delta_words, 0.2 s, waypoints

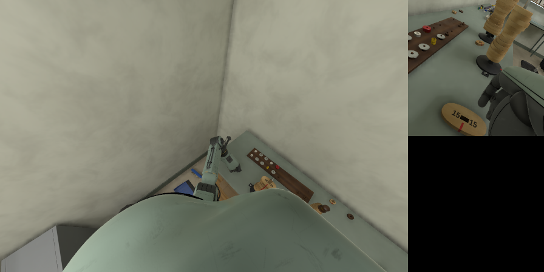R 203 920 409, 14 98 12, 63 0 -78, 36, tips 20 19 135, 20 94 137, 8 53 90, -13 48 80. Base. Head -40 54. Camera 951, 0 81 59, 100 0 0

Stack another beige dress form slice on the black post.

R right 4 down 4 away 1 tipaway 0 close 3t501503495i501496495m500500500r500500500 B500500500
